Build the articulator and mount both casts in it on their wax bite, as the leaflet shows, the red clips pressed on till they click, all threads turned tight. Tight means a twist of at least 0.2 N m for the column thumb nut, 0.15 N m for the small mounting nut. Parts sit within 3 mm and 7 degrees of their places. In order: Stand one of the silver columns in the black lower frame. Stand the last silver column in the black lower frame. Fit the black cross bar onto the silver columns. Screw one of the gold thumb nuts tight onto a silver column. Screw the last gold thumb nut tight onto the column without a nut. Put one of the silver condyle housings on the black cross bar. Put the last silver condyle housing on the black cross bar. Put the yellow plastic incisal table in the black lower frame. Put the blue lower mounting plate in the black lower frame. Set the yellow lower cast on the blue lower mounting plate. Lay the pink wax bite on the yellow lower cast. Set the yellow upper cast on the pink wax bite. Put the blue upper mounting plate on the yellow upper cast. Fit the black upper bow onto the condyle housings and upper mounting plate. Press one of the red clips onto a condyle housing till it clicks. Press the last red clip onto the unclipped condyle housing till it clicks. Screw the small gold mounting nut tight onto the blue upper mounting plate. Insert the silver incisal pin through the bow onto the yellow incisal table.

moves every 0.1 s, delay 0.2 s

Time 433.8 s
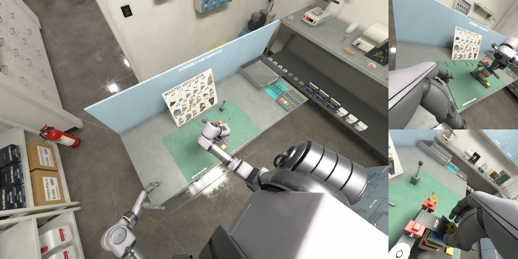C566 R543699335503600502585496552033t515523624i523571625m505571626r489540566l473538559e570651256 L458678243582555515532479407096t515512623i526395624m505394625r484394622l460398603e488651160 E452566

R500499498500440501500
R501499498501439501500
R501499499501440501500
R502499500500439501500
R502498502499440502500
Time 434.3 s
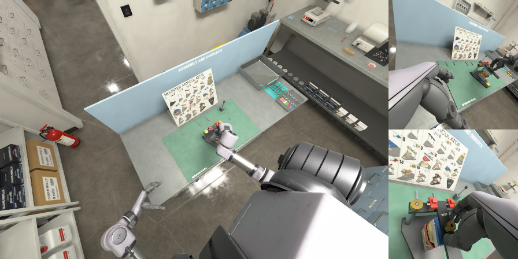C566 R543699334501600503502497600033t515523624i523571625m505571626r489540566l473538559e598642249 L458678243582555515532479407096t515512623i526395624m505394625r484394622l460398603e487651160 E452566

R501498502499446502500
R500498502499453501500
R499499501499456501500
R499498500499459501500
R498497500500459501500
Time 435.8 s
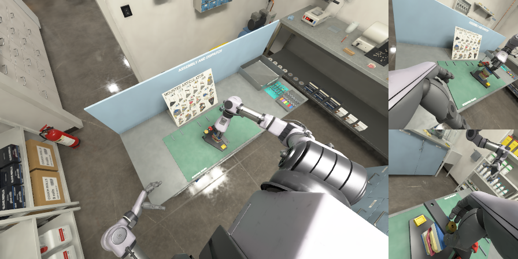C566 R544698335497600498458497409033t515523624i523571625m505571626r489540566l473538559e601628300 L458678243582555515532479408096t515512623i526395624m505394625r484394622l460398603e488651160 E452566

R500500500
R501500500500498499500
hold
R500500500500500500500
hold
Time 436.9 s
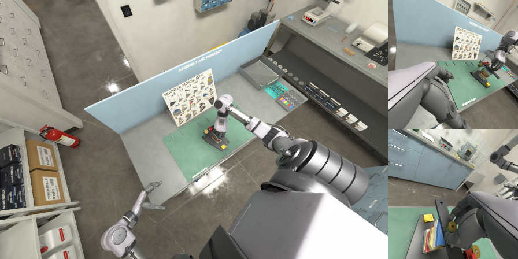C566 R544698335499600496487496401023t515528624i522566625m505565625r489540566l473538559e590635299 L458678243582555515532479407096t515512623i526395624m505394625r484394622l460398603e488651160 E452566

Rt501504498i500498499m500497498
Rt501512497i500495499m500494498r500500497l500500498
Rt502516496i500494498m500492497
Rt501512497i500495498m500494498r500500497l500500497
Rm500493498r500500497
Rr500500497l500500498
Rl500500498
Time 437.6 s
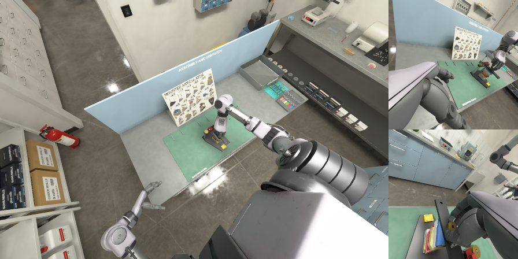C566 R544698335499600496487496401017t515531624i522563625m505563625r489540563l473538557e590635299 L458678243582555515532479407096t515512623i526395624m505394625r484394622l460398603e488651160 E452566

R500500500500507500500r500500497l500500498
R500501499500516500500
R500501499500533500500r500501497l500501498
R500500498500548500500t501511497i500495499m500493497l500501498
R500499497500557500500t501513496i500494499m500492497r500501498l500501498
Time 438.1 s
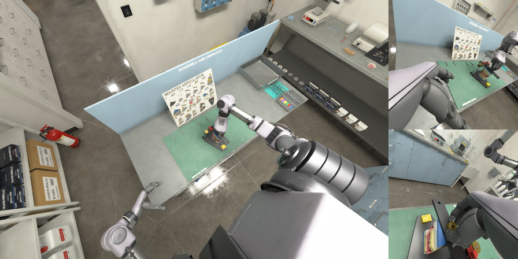C566 R544699335499600496472496404017t515531624i522562625m505563625r489540559l473538554e593633300 L458678243582555515532479407096t515512623i526395624m505394625r484394622l460398603e488651160 E452566

R499499496500560501500t501515495i499493498m500491496r500501499l500501498
R497499497500555501500t502516495r500501499
R496498497501550501500r500502499l500501499
R495497497501545501500l500501499
R497497498501544502500
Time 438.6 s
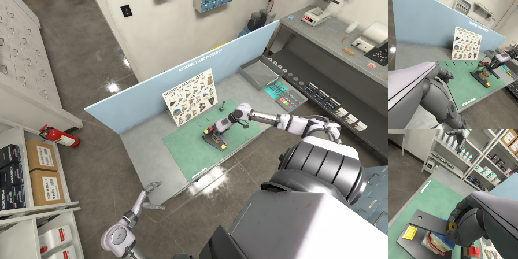C566 R543698334498600498405498470016t514531624i522561625m505563625r488542556l472539551e618612299 L458678243582555515532479407096t515512623i526395624m505394625r484394622l460398603e487651160 E452566

R499499500501542502500
R499500500501543501500
R499501501501545501500
R500501501501548500500
R500501501501552500500
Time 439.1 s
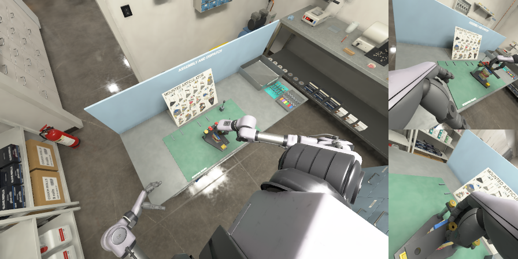C566 R542698333497600500411497546016t514531624i522561625m505563625r488543556l472540551e625615281 L458678243582555515532479407096t515512623i526395624m505394625r484394622l460398603e487651160 E452566

R498501500502556499500
R497501500502560499500
R497501500501561499500
R499500501501560499500
R499500501500560499500
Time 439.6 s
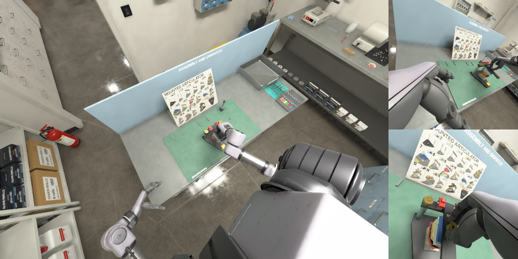C566 R542699334499600503488497599016t514531624i522561625m505563625r488543556l472540551e606638252 L458678243582555515532479408096t515512623i526395624m505394625r484394622l460398603e488651160 E452566

R499500502500560499500
R500500502500559498500
R501500502500549498500
R501501501499533499500
R501501500499519499500
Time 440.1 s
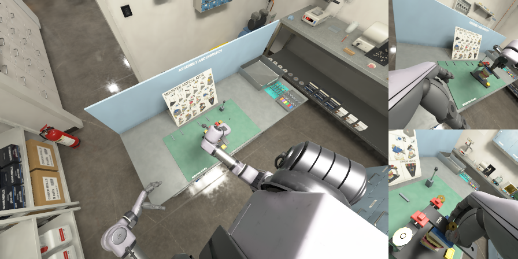C566 R542699335502600503574497567016t514531624i522561625m505563625r488543556l472540551e574650253 L458678243582555515532479408096t515512623i526395624m505394625r484394622l460398603e488651160 E452566

Rt504516495
Rt504514496i500496499
Rt503510497i500497499m500493497
Rm500494498
Rt500504499i500499499m500497499
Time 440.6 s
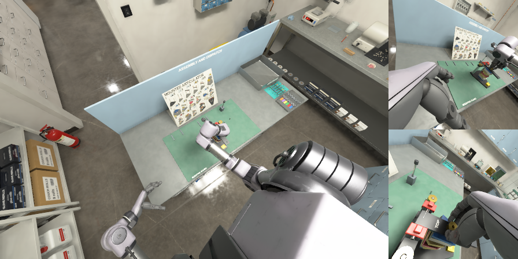C566 R542699335503600502591496541016t515531624i522561625m505563625r488543556l472540551e567652259 L458678243582555515532479407096t515512623i526395624m505394625r484394622l460398603e488651160 E452566

Rt499500500i500499500m500501500
Rt499499500i500501500
Rm500501500
Rt500499500i500501500m500501500
Rt500498500i500502500m500502500
Rt500494500i501507500m500507500r500499502l500499502
Rt500494500m500506500r500498506l500499504
Rm500504500r500497506l500499505
Ri500502501r500498507l500499505
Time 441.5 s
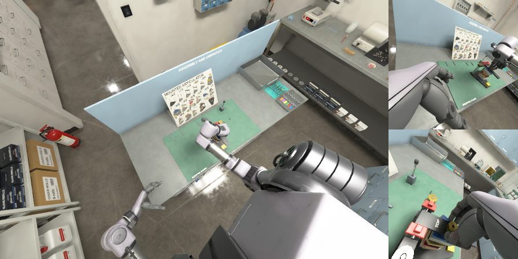C566 R542699335504600501591496541027t515526624i522567625m505569625r488543557l472540551e567652259 L458678243582555515532479407096t515512623i526395624m505394625r484394622l460398603e488651160 E452566

Rr500499505l500499504
Ri500501500l500499504
R500500500500493500500r500500502
R500500500500483500500
R501500499500467500500
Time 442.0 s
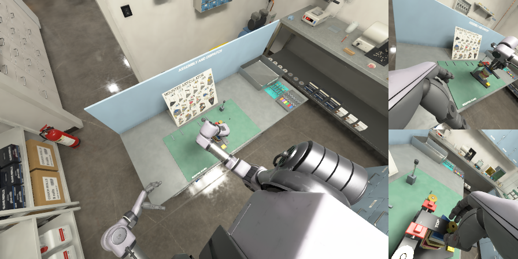C566 R542699335504600502591496542033t515523624i523570625m505571625r489540565l473538559e567652259 L458678243582555515532479407096t515512623i526395624m505394625r484394622l460398603e488651160 E452566

R500499498500452500500
R501499497500444500500
R501499498501440501500
R501499498501439501500
R501499498500440501500
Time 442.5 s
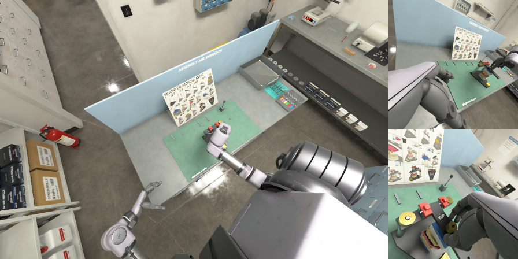C566 R542699335503600502549496587033t515523624i523571625m505571625r489540566l473538559e582648249 L458678243582555515531479407096t515512623i526395624m505394625r484394622l460398603e487651160 E452566

R501499500500440501500
R502498502499439502500
R502498502499444502500
R502498502500450501500
R500499500500453501500
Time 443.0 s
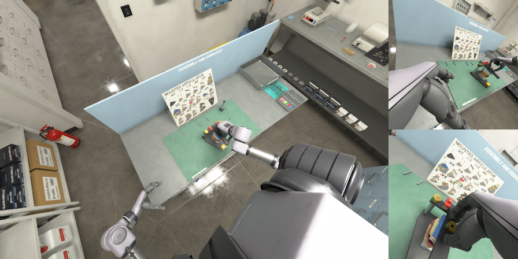C566 R543699334499600503446497584033t515523624i523571625m505571625r489540566l473538559e616630260 L458678243582555515532479407096t515512623i526395624m505394625r484394622l460398603e487651160 E452566

R499498500499457501500
R498497500499458500500
R498497500499458500500
R499498500499456500500
R500498500498454500500
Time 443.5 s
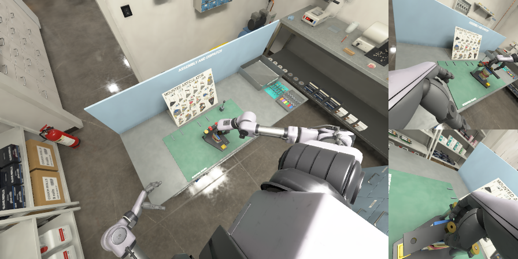C566 R543698334497600502401497511033t515523624i523571625m505571625r489540566l473538559e625611289 L458678243582555515532479407096t515512623i526395624m505394625r484394622l460398603e488651160 E452566

R500499500498449500500
R501501501498445500500
R501501501498441500500
R500500501499439500500
R499500501499450499500
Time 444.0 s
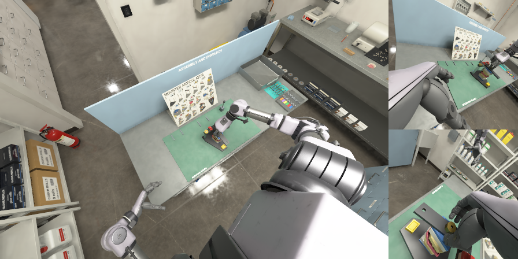C566 R543698334497600498429497430033t515523624i523571625m505571625r489540566l473538559e613618300 L458678243582555515532479408096t515512623i526395624m505394625r484394622l460398603e488651160 E452566

R500501501499465498500
R501501501499481498500
hold
R500499500500498499500
hold
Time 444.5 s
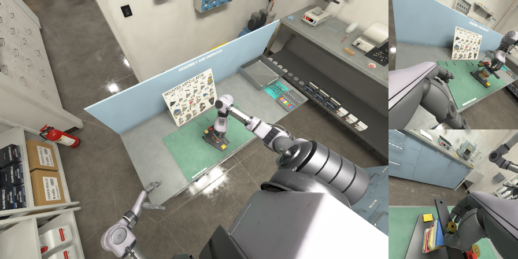C566 R543699335499600496487496401033t515523624i523571625m505571625r489540566l473538559e591635299 L458678243582555515532479407096t515512623i526395624m505394625r484394622l460398603e488651160 E452566

Ri500501500m500499500
Rt500503500i500497500m500496500
Rt500507500i499494500m500492500
Rt500510500i499490500m500490500
Rt500509500i499491500m500495500
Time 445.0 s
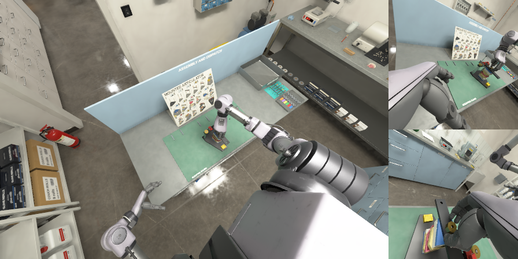C566 R543699335499600496487496401031t515524624i523570625m505569625r489540566l473538559e590635299 L458678243582555515532479407096t515512623i526395624m505394625r484394622l460398603e488651160 E452566

Rt500500501i500496500m500499499
Rt501502499i500500499m500497499
Rt501509497i500497499m500493498r500500498l500500498
Rt501512496i500496499m500493498r500500497
Rt501512497i500494499m500493498l500500497
Rt501512496m500493497r500500497
